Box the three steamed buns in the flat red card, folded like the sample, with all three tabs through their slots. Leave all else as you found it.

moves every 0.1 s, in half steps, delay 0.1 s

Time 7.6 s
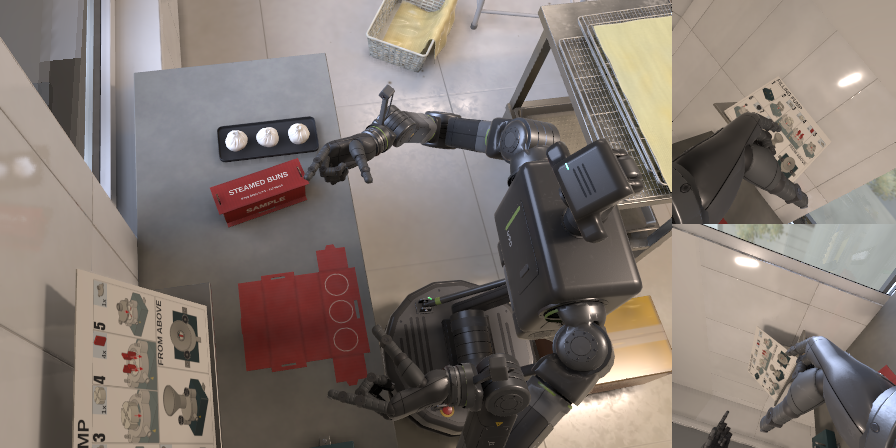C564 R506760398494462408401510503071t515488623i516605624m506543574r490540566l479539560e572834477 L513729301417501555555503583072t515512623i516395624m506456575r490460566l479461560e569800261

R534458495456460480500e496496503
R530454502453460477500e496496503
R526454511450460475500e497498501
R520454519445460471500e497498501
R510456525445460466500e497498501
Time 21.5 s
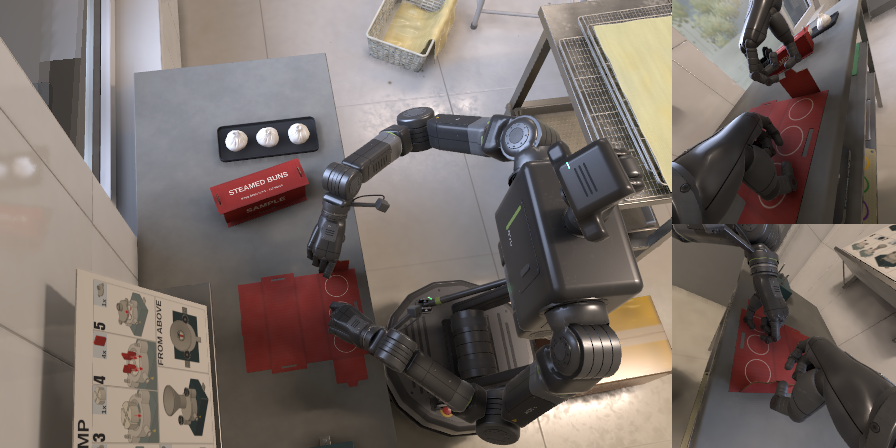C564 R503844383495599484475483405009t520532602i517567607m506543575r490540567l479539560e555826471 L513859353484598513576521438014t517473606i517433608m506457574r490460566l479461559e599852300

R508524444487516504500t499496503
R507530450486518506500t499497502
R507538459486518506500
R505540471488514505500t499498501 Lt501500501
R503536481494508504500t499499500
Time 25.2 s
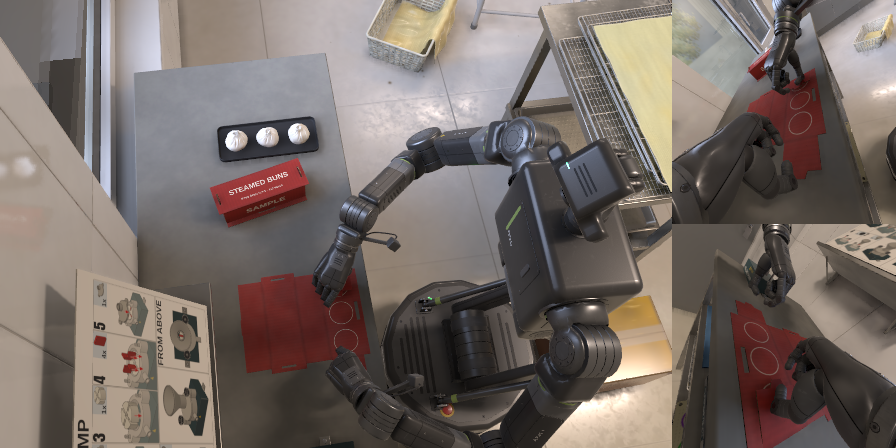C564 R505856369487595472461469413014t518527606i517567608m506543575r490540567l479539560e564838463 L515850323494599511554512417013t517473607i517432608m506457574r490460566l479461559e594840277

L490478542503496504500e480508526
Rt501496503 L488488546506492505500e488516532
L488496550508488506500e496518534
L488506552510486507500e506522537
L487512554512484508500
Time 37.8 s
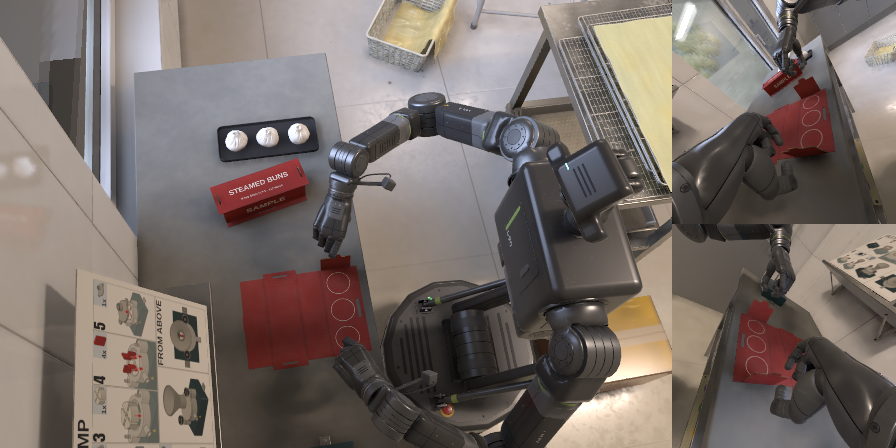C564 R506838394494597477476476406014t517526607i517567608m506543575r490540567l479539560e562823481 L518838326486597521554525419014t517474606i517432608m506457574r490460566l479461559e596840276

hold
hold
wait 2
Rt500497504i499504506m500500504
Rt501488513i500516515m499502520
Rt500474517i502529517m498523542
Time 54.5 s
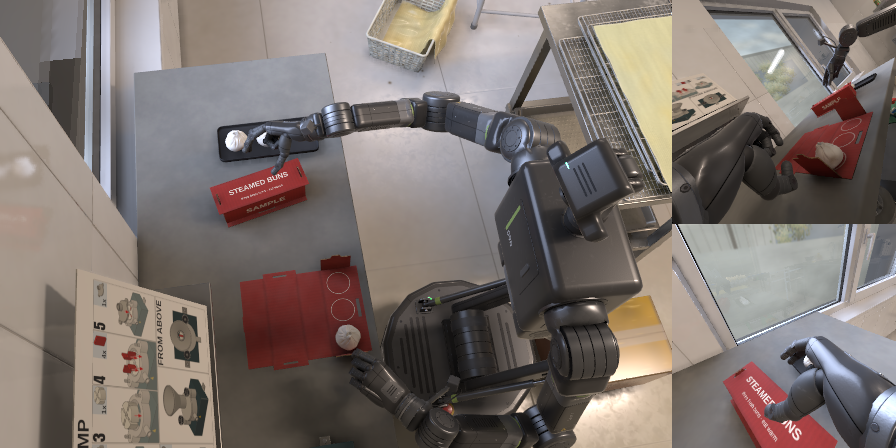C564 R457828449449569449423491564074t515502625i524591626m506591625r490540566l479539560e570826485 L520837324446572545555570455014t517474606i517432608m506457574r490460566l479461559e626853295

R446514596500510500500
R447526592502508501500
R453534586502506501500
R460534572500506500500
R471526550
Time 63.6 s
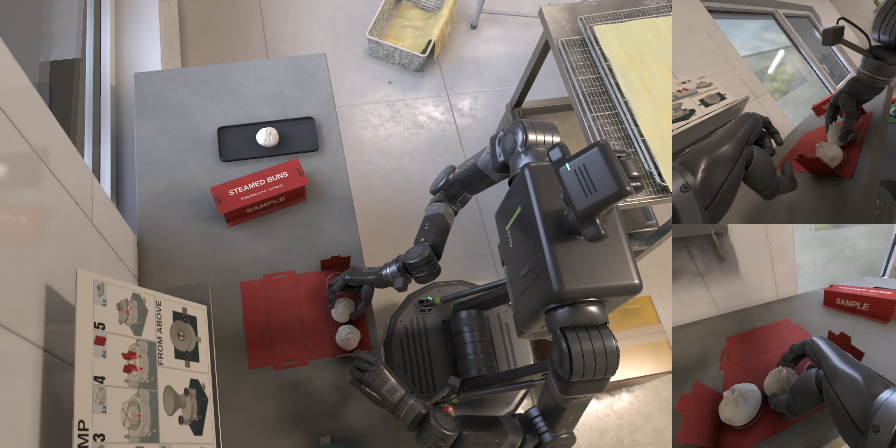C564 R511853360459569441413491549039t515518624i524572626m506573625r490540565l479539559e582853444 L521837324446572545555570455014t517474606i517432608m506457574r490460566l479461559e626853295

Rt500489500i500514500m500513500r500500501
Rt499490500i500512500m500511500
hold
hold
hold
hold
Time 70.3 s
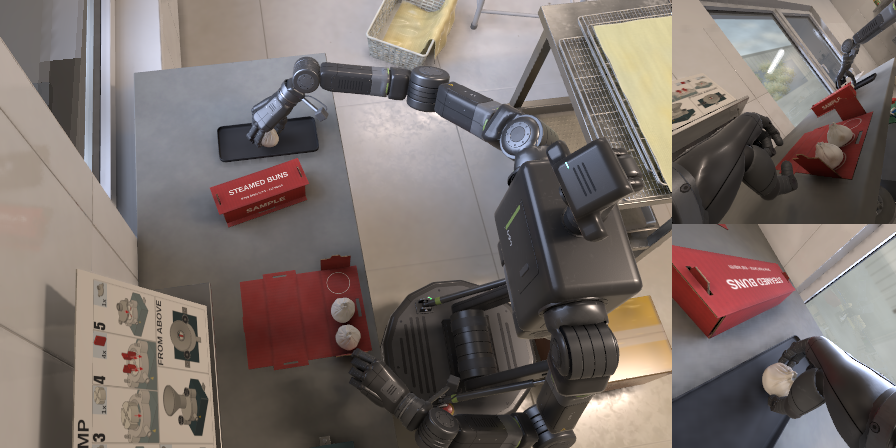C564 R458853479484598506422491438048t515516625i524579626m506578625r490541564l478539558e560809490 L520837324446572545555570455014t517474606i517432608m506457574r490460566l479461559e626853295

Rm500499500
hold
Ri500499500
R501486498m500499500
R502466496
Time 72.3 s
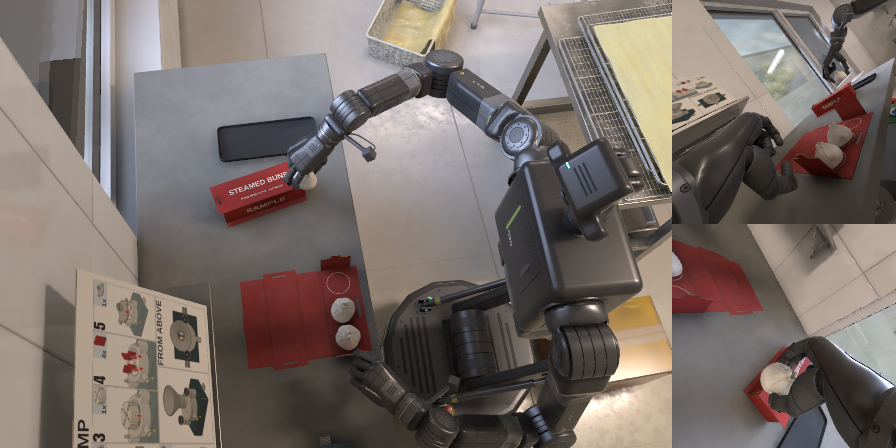C564 R487829433483598506425491434043t516518625i524577626m506576625r490541564l478539558e568804497 L520837324446572545555570455014t517474606i517432608m506457574r491460566l479461559e626853295

R558502401500494500500
R553502402t500503500
R546502398498496499500i500499500m500498500
R539504394498494499500
R528504394501494498500i500498500
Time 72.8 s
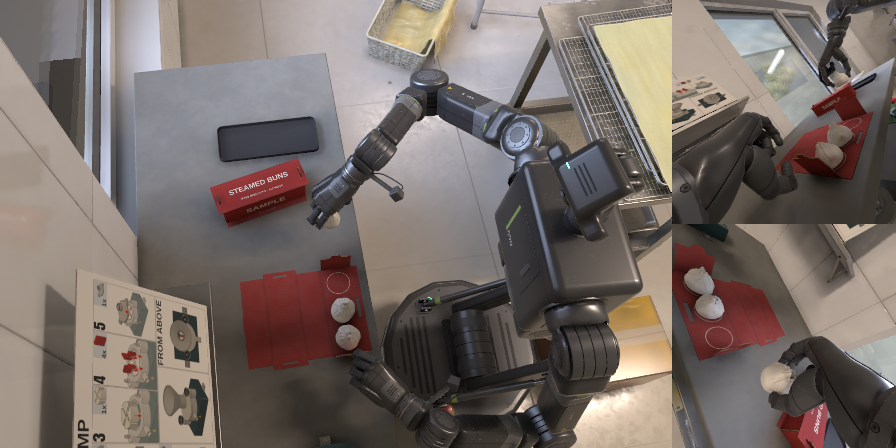C564 R502830407483598505428491431041t516519625i524576626m506575626r490541564l478539558e560812487 L520837324446572545555570455014t517474606i517432608m506457574r490460566l479461559e626853295

R524506394t499502499
R520508396500496500500
R517510412m500498500
R512510435r500500501
R507510463l501500501
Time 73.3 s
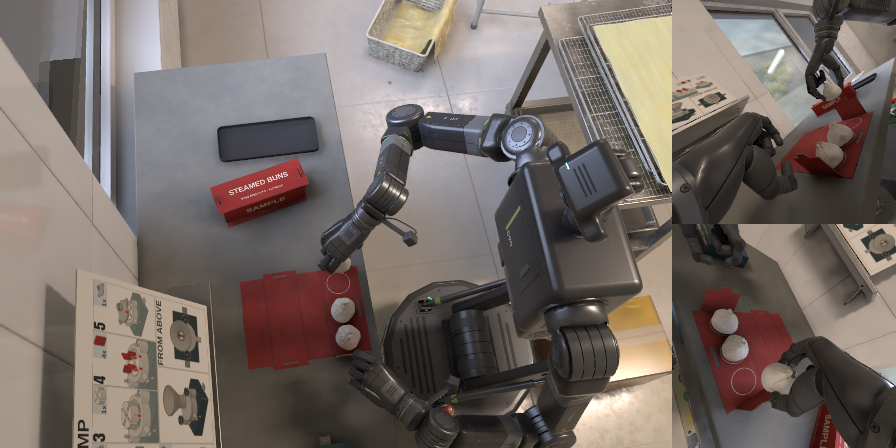C564 R508832381483598505431491428039t515520624i524575626m506574626r490541564l478539558e548820466 L520837324446572545555570455014t517474606i517432608m506457574r490460566l479461559e626853295

R503504486
R501500498
hold
hold
hold
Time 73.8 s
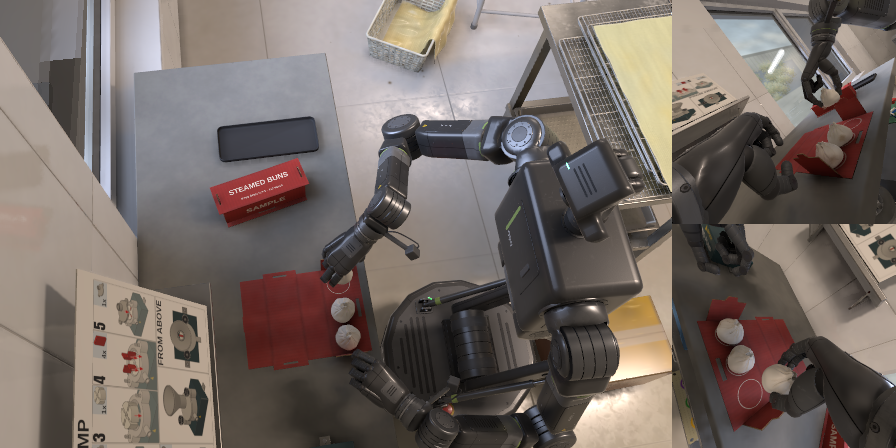C564 R509833376483598504431491428038t515520624i524575626m506573626r490541565l479539559e546822461 L520837324446572545555570455014t517474606i517432608m506457574r490460566l479461559e626853295

hold
R501500503
R500500504
hold
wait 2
R500516500e504502506
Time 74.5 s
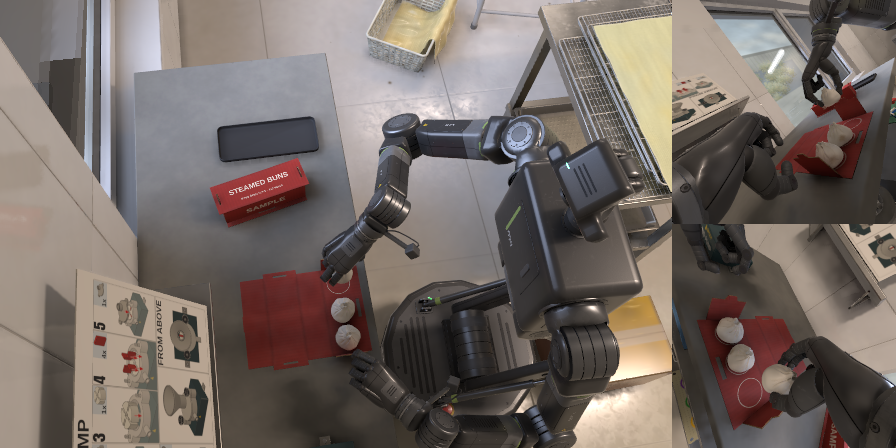C564 R509833377483598504431491428038t515520624i524574626m506573626r490541565l479539559e547822462 L520837324446572545555570455014t517474606i517432608m506457574r490460566l479461559e626853295

R498534499
R498556499
R498566499
R500566500
R498556499
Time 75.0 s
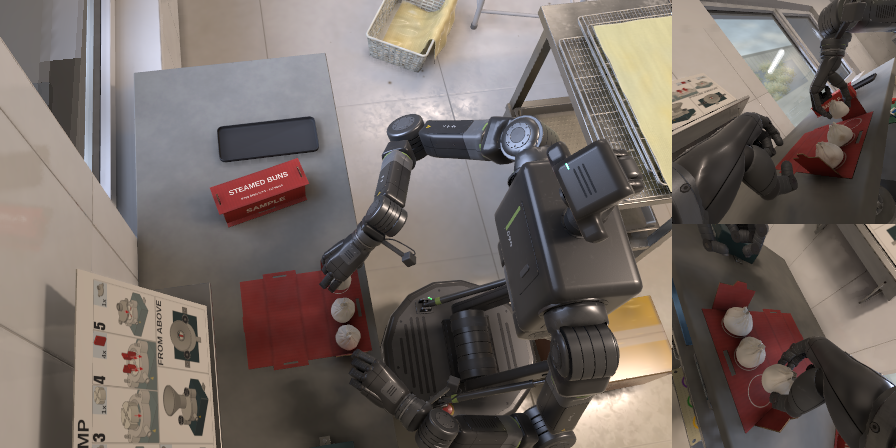C564 R508845376483598504431491428038t515520624i524574626m506573626r490541565l479539559e550825464 L520837324446572545555570455014t517474606i517432608m506457574r490460566l479461559e626853295

R498540499
R500530500t500501500m500500499
R499514502t500497501i500503500m500503500
Rt500491501i500508500m500510500r500500501
Rt500487500i500512500m500513500l500500501
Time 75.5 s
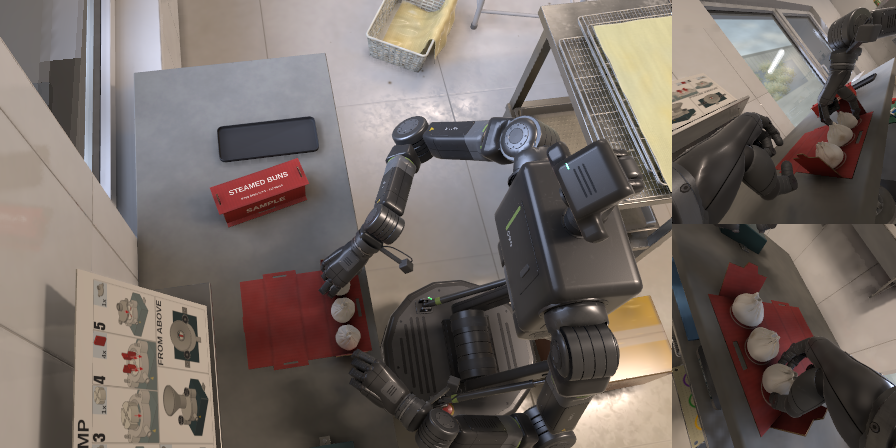C564 R508854376483598504431491428042t515518625i524576626m506575626r490541565l479539559e554829464 L520837324446572545555570455014t517474606i517432608m506457574r490460566l479461559e626853295

Rm500511500
R500500500
hold
hold
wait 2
R500476500
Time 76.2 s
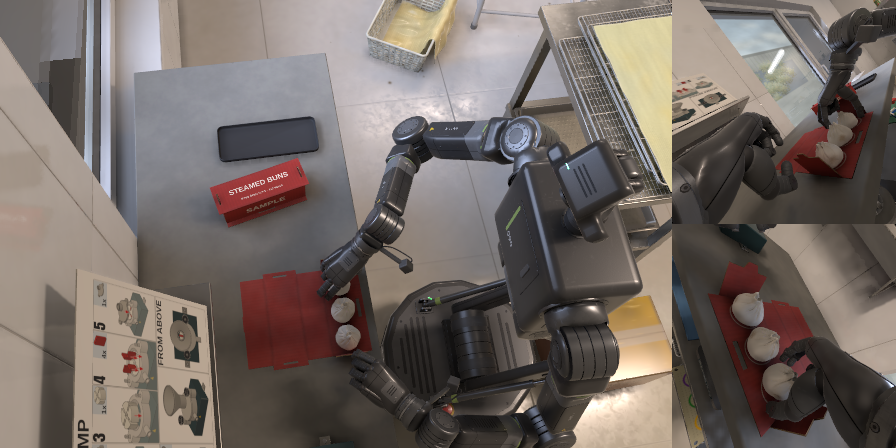C564 R508854376483598504431491428065t515507624i524587626m506587626r490541566l479539560e554829465 L520837324446572545555570455014t517474606i517432608m506457574r490460566l479461559e626853295

R502452501
R502428501
R504418502
R503416508499500502500
R501428516495500502500
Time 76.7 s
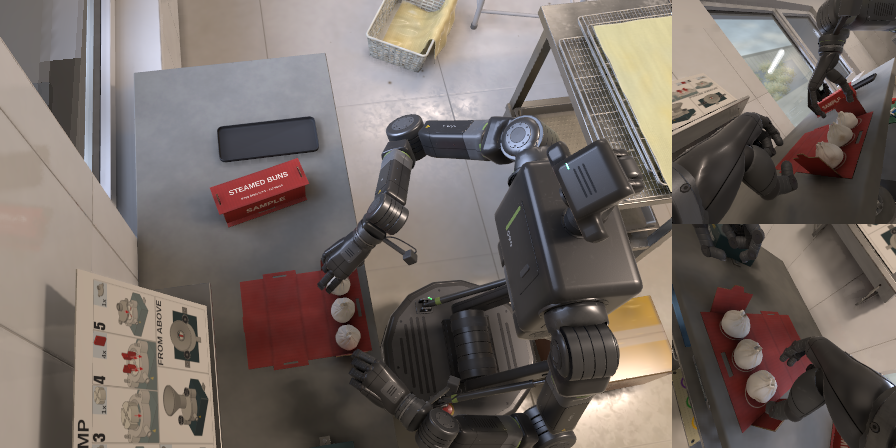C564 R509839376483598504431491428065t515507624i524587626m506587626r490541566l479539560e550825463 L520837324446572545555570455014t517474606i517432608m506457574r490460566l479461559e626853295

R495448529484498505500
R490466542475498510500
R488480552470498512500e558494585
R488484556470496512500e568490588
R486486555470496512500
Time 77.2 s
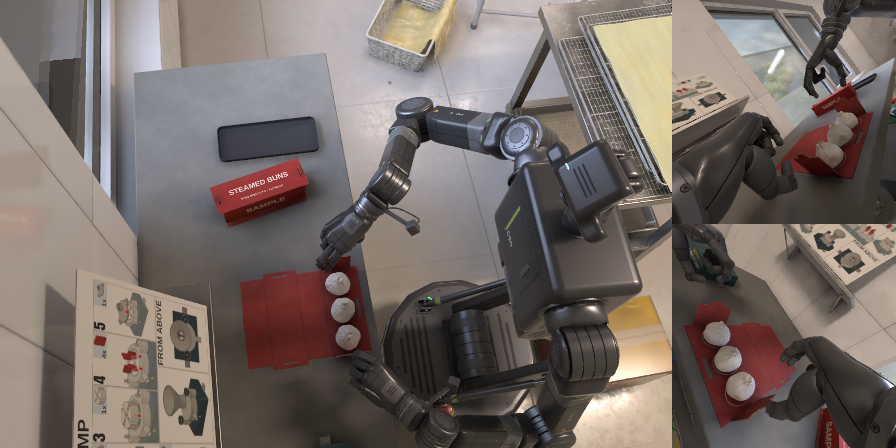C564 R506828385476596486433473431065t515507624i524587626m506587626r490541566l479539560e554821474 L520837324446572545555570455014t517474606i517432608m506457574r490460566l479461559e626853295

R487486549470498512500
R491490531480498508500
R496496512
hold
hold
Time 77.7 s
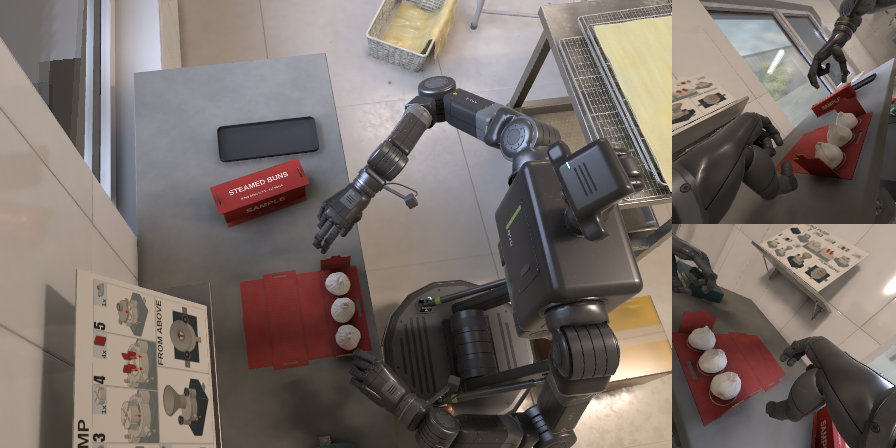C564 R504826393470590470437457435065t515507624i524587626m506587626r490541566l479539560e568819489 L521837324446572545555570455014t517474606i517432608m506457574r490460566l479461559e626853295

hold
hold
R499500497
hold
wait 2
Re504512493
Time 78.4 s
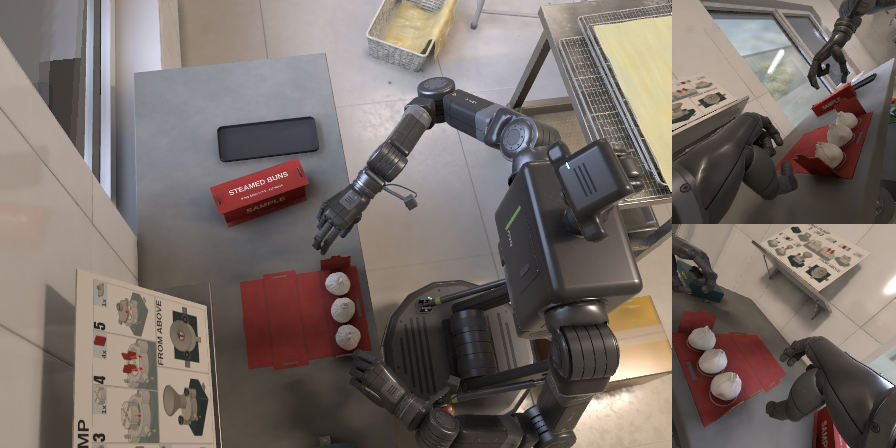C564 R504826393470591470437458435065t515507624i524587626m506587626r490541566l479539560e568819489 L520837324446572545555570455014t517474606i517432608m506457574r490460566l479461559e626853295

Re508534479
Re513552464
Re516560454
Re516558450
Re517556448
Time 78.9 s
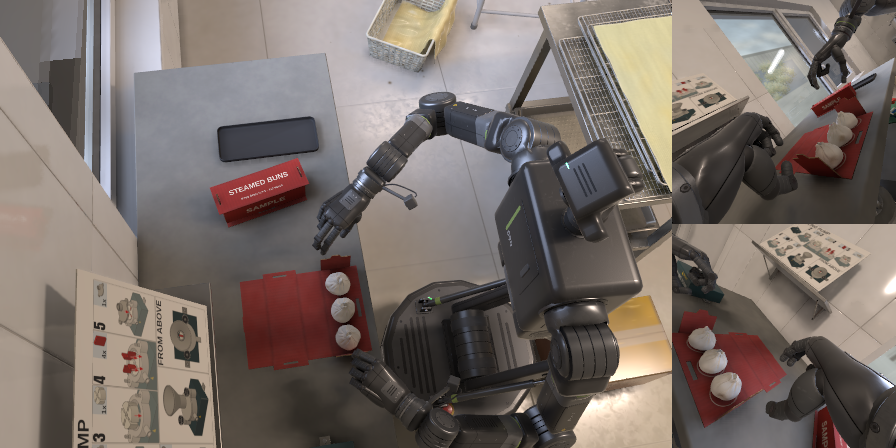C564 R504826393470590470437457435065t515507624i524587626m506587626r490541566l479539560e570828482 L520837324446572545555570455014t517474606i517432608m506457574r491460566l479461559e626853295

hold
hold
Re500504496
hold
hold
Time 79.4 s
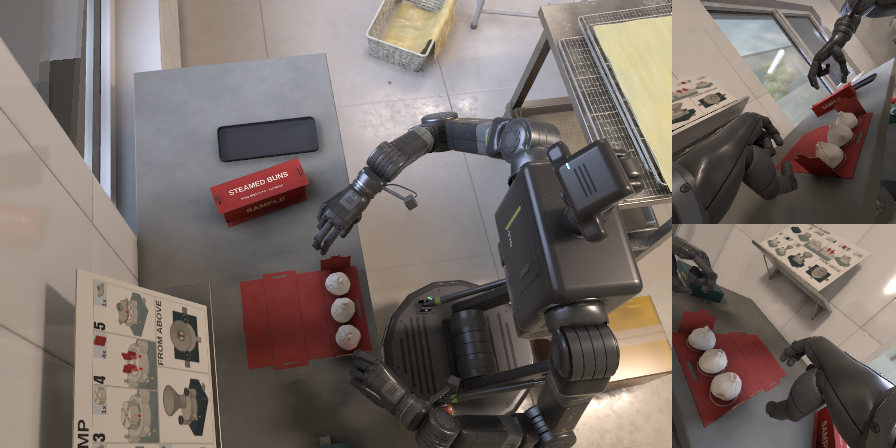C564 R504826393470591470437457435065t515507624i524587626m506587626r490541566l479539560e572835475 L520837324446572545555570455014t517474606i517432608m506457574r490460566l479461559e626853295

R500498500
Lt504498501i500497502m500500501
Lt525486503i498482508m499499515r499500505l500500502
Lt543467496i501453506m498470546r498490535l500501514
Lt544450482i506437493m498417543r494448554l492479540
Lt524443469i507445482m499399515r492404531l482438538
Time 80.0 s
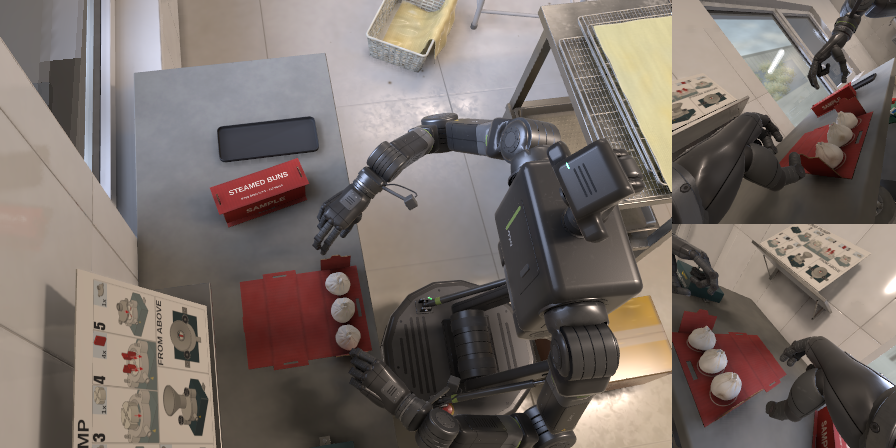C564 R504826393470591470437458435065t515507624i524587626m506587626r490541566l479539560e572835475 L520837324446572545555570455013t541462610i515413616m505455594r490461576l479462563e626853295

Lt497450468i508474486m500423486r494410502l480419511
Lt488469480i506491492r497443478l487440491
Lt491488492i503502502m500492494r500481485l497476488
Lt497506505i495521517m500520512r500501501l501497498
Lt495522513i491554528m500568516r503548520l503521511
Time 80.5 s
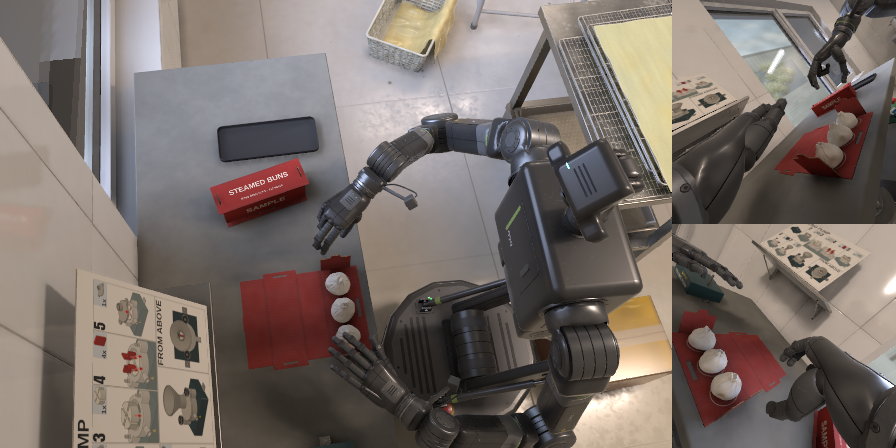C564 R504826393470591470437458435065t515507624i524587626m506587626r490541566l479539560e572835475 L520837324446572545555570455025t559397574i526360601m504352607r482358601l460383591e626853295

Lt484535513i492579521m501597483r506591501l511561506
Lt472544504i497567508m502578455r507591462l516574479
Lt470539495m502537453r505553446l513553460
Lt480525494i501513498m501508477l509520465
Lt490510496i500504499m500501492
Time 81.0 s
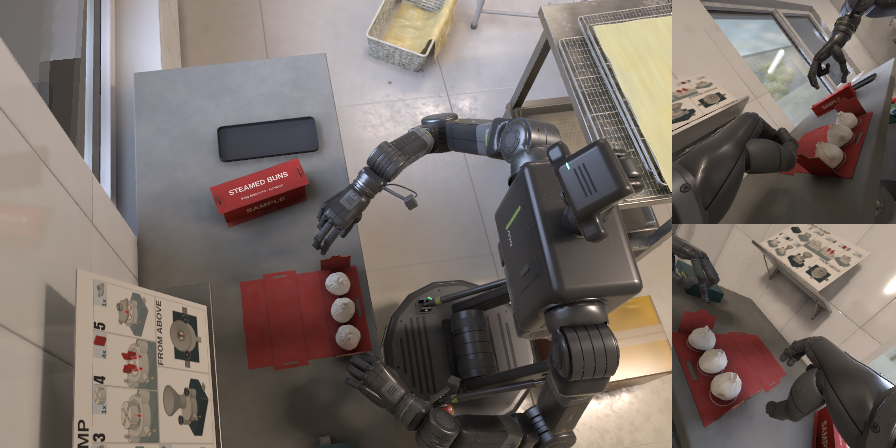C564 R504826393470591470437458435065t515507624i524587626m506587626r490541566l479539560e572835475 L520837324446572545555570455000t533443585i517445627m506455582r490459579l474459578e626853295

Lt498503499r500500497l501500494
Rt500499500i499502500m500499499 Lt497503499i500505499l500500496
Rt500495500i498506500m499488496
Rt500489500i495512500m499469482
Rt500484499i494513499m500462464
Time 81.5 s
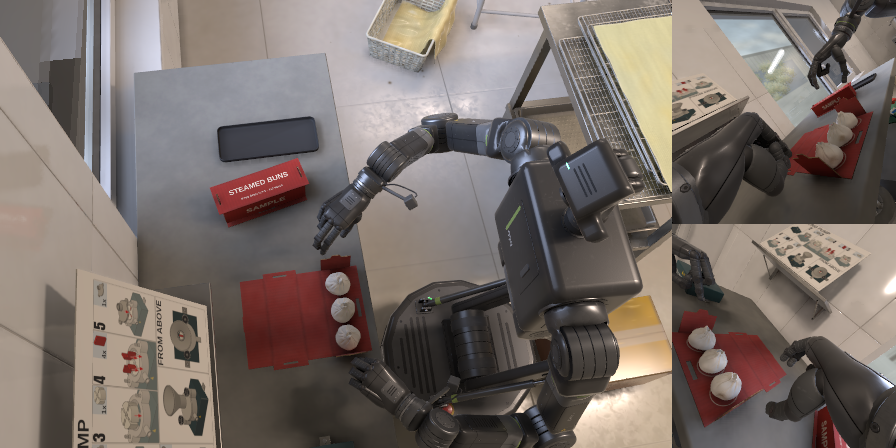C564 R504826393470591470437458435066t515505624i523589626m506584624r490541566l479539560e572835475 L520837324446572545555570455000t521456581i517451625m506456574r490460567l478461560e626853295

Rt501486499i494512498m501471460
Ri496507498m501486471
Rt500497499
Rm500498493
Rm500500495
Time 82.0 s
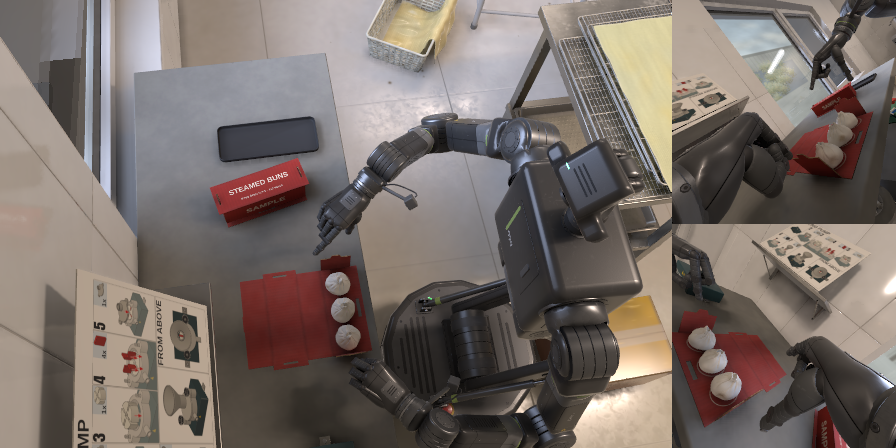C564 R504826393470591470437458435071t516488623i515605624m506544579r490541566l479539560e572835475 L520837324446572545555570455000t521456581i518454624m506456574r490460567l478461560e626853295

R502506501494498504500t500504501i500499500 L504510497500502500500
R504520506486492511500t500510503i500494502m500500498r500500499l500500499 L508528493501506503500
R506532510478488518500t500506501i500498500r500499500l501500500 L513548491503508504500
R506534510474488521500t500505500i500497500l501500500 L516558495503512504500
R506534510474488521500t500502499l500500501 L512552508501510503500
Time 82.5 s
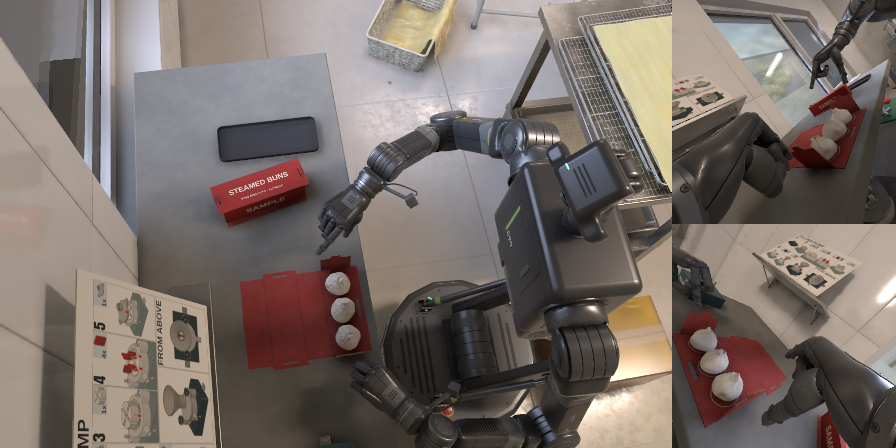C564 R505829393466585461443448436061t515495625i515599626m506543574r490540566l479539559e581837479 L522842323447571547553571453000t521456581i518454624m506456574r490460567l478461560e629853295

R504534509475486519500t500503499 L499532529
R504534506475488519500t500505500i500497498 L493514532
R503532504479490516500i499497499e522488520 L495504520
R502528492485494513500t501512501i500495501m500500499r500501498l500500498e522518487
R505520471t500503500i500504499m500501500r500501500l500500499e513532469
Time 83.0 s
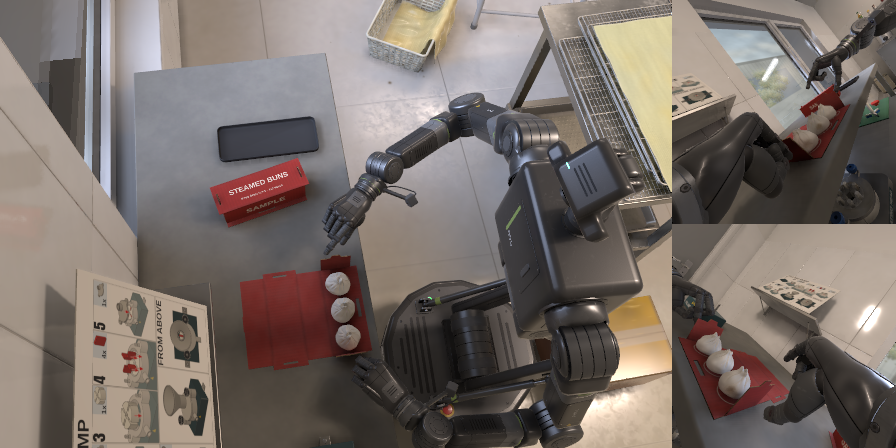C564 R506838395458568440460427445051t515501624i515591626m506543574r490540566l479539560e592833488 L523850328448570550550572451000t521456581i518454624m506456574r490460567l478461560e631854298

R507514463496498503500i500501499e502522474
R504506475i500501498m500500501r500500501
Rt500503500i500499499
Rt501517500i501490502m500500498r500500498l501500499
Rt500499500i500499499m501500500r499500500l501500501
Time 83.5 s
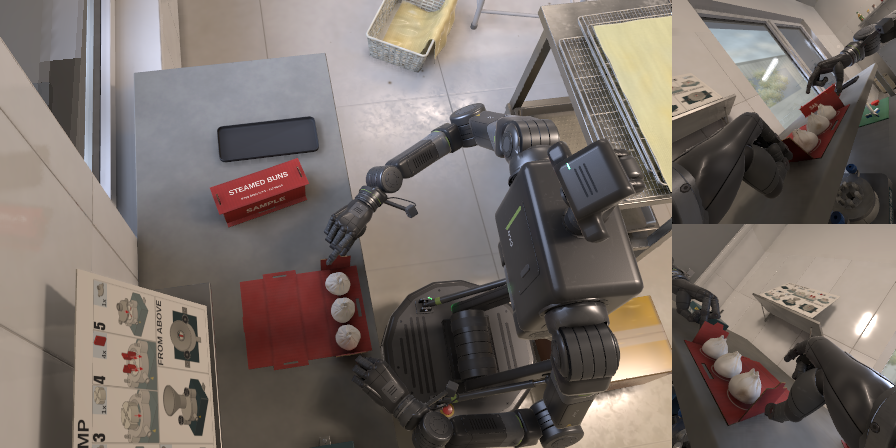C564 R507841389457564436464423447048t515504624i515592626m506544574r490540566l478539559e593837483 L523850328448570550550572451000t521456581i518454624m506456574r490460567l478461560e631854298

Rt500503500i500496500m500500499r500500499l501500500
R500498491t500510499i500489499m500500498r500500498l500501498 L497498505
R501494485t500494500i500504499m500500501r500500501l500500501 L496494512
R501490485t500497500i500501499m500500501r500500501l500500501 L496490513
R501488489t500487500i500509499m500500502 L496490512
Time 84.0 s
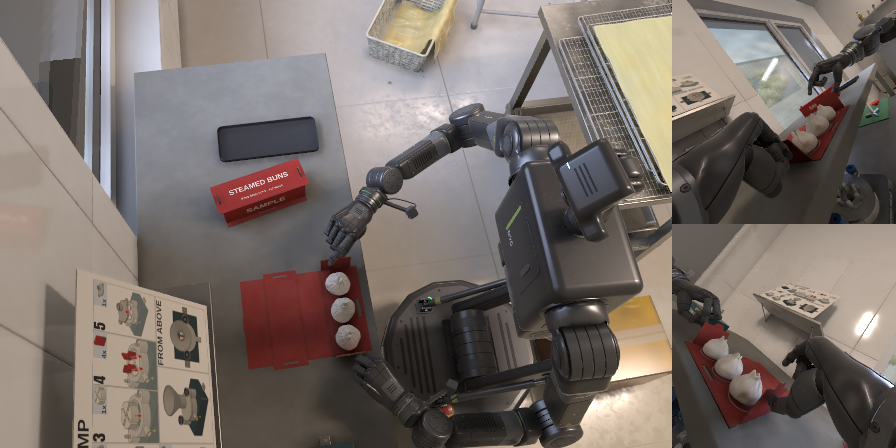C564 R507840388457564436464423447031t515516625i515581627m506544572r490540564l479540558e592837483 L523850329448570550550572451000t521456581i518454624m506456574r490460567l478461560e631854299

R501492494 L497490510
L498490508
hold
L497498501
hold
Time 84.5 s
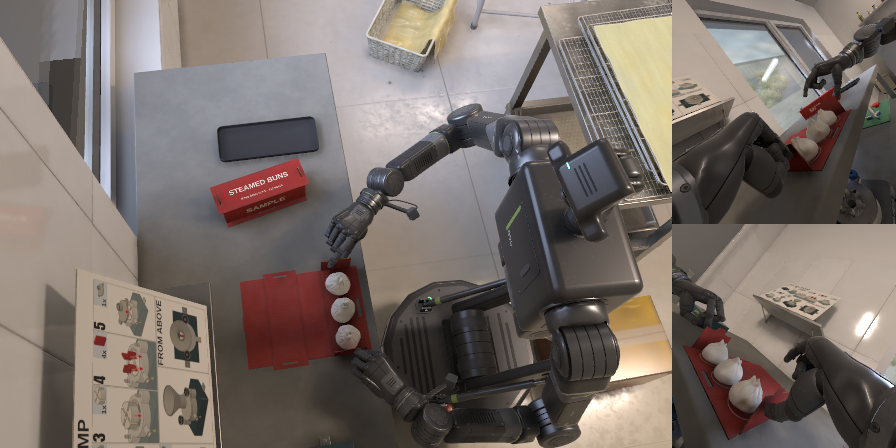C564 R508839386457564436464423447049t515503625i515590626m506544574r490540566l479539559e591837483 L522847332448570550550572451000t521456581i518454624m506456574r490460567l478461560e630854299

hold
hold
R498498504 L500496500
R496498507 L499494502
R496500507 L498492504
L498492504
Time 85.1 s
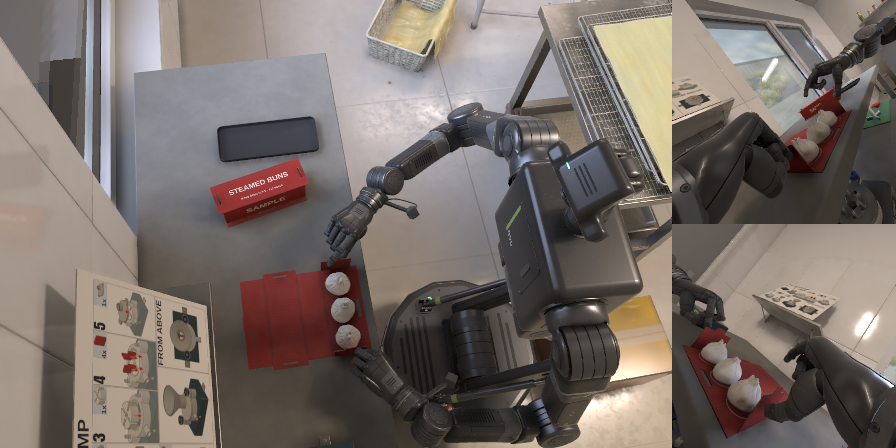C564 R507839387457564436464423447049t515503625i515590626m506544574r490540566l479539559e591837483 L522847332448570550550572451000t521456581i518454624m506456574r490460567l478461560e630854299

hold
L498498499
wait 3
L500492487499500497500
L500484478497500496500
L491472482488496488500e471496472
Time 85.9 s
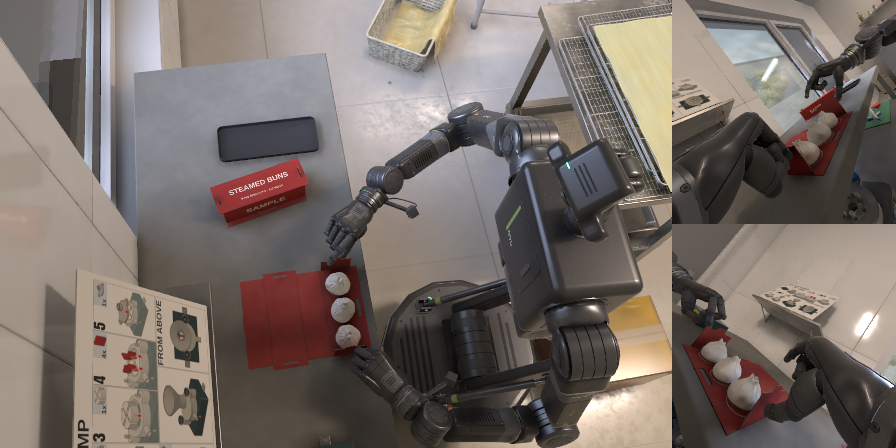C564 R507839388457564436464423447049t515503625i515590626m506544574r490540566l479539559e592837483 L522846332449570549550571451000t521456581i518454624m506456574r490460567l478461560e629854298

L481464497481492479500
L475458505478490473500
L473460509478490473500
L475468519483492480500
L481482533488494488500
